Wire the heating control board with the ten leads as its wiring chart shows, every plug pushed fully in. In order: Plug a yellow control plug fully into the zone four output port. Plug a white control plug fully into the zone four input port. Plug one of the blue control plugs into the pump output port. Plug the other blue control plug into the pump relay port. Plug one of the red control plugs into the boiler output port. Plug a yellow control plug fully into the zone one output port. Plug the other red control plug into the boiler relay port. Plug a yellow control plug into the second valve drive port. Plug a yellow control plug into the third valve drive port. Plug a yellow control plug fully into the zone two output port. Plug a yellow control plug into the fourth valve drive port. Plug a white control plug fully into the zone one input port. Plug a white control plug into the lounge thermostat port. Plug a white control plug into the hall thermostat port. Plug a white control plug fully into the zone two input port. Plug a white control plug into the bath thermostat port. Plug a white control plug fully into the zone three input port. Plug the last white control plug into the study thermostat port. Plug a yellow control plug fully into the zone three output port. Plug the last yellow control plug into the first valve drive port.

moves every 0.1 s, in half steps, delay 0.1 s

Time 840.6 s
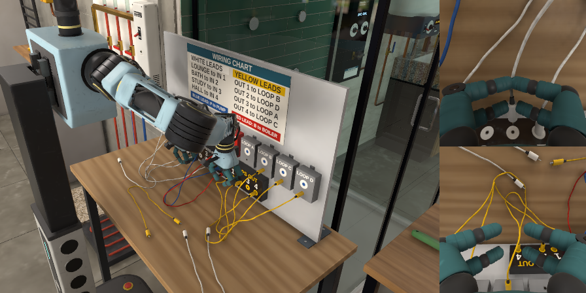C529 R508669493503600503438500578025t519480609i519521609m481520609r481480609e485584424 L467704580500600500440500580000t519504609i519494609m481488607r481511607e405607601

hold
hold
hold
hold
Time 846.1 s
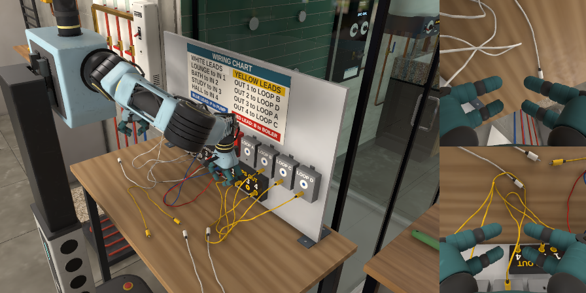C529 R507669493503600503438499578025t519480609i519521609m481520609r481480609e485584424 L406681600501600499402501483024t519520610i519480609m481480609r481520609e348589627

L398594519499458502500e462500487
L436628503499478502500e520536498
L464638494e549556503
L477618490e547558499
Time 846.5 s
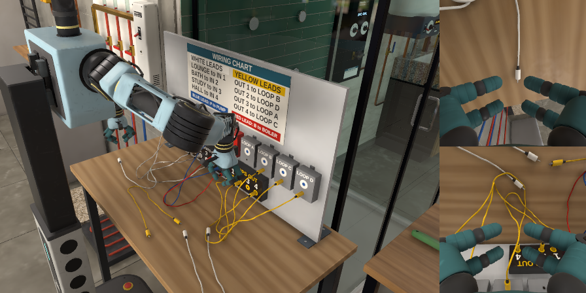C529 R507669493503600503438500578025t519480609i519521609m481520609r481480609e485584424 L391695604501600498408500460024t519521610i519480609m481480609r481520609e336587624

L485588490e538548497
L489554491
L494528495
hold
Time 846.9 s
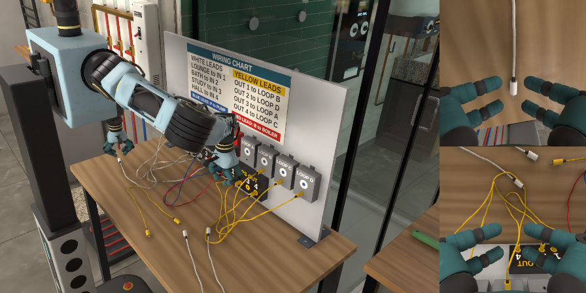C529 R507669493503600503438500578025t519480609i519521609m481520609r481480609e485584424 L388709602501600498409500460024t519521610i519480609m481480609r481520609e343595624

hold
hold
hold
hold
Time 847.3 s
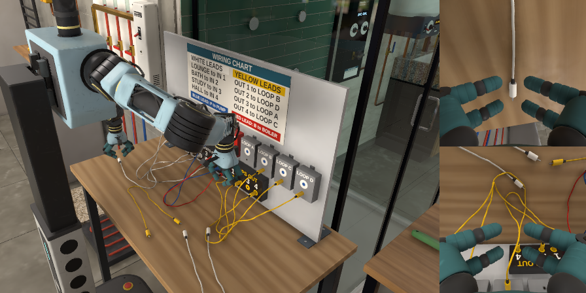C529 R507669493503600503438500578025t519480609i519521609m481520609r481480609e485584424 L388710602501600498409500460024t519521610i519480609m481480609r481520609e344596624

hold
L497506498
L498518496500498500500
L498536496
L498550496
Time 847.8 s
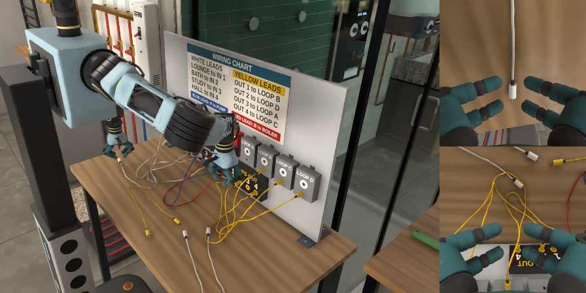C529 R507669493503600503438500578025t519480609i519521609m481520609r481480609e485584424 L388711602501600498409500459024t519521610i519480609m481480609r481520609e344597623

L498552496
L500548497
L500536497
L498526499
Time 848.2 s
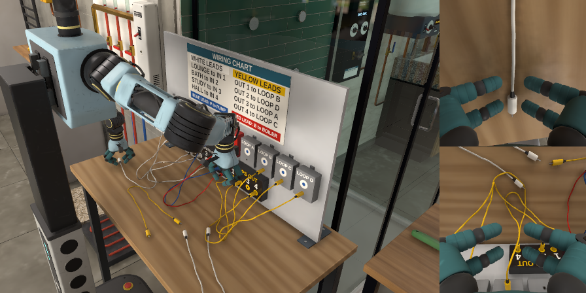C529 R507669493503600503438500578025t519480609i519521609m481520609r481480609e485584424 L388720602501600498409500459024t519521610i519480609m481480609r481520609e348602622

hold
hold
hold
Lr500501501
hold
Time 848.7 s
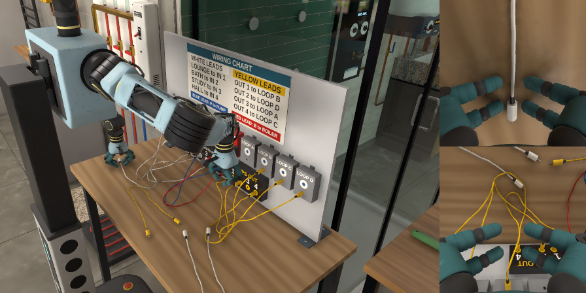C529 R507669493503600503438500578025t519480609i519521609m481520609r481480609e485584424 L388722602501600498409500459024t519520609i519480609m481480608r481519609e349604622

Lt500499500m500499501
Lt500495500i500505500m500504501r500496501
hold
Lt500495500i500505500m500504501r500496501
Lt500495500i500505500m500504500r500495500
L497502500500500500500t500495500i500505500m500504500
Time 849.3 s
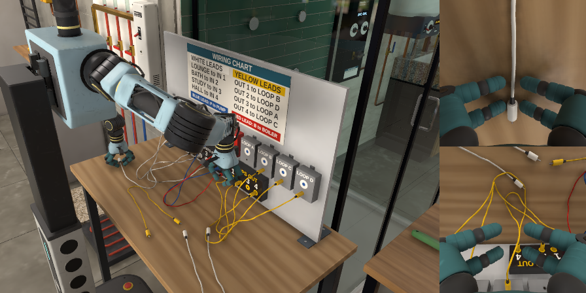C529 R507669493503600503438499578025t519480609i519521609m481520609r481480609e485584424 L389722602501600498409500459015t519515609i519484609m481484609r481516609e349604621

Lt500495500i500505500m500504501r500496501
Lt500495500i500505500m500499501r500501501
Lt500495500i500505500
Lt500495500i500505500
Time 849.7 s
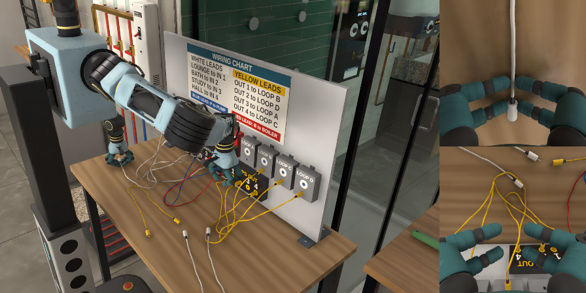C529 R507669493503600503438499578025t519480609i519521609m481520609r481480609e485584424 L388722602501600499409500459003t519509609i519490609m481486609r481513609e349604621

Li500503500
Lt500495496i500508494m500508495r500492495
Lt500490490i500516486m500516488r500484488
Lt500486486i500520479m500520482r500480482
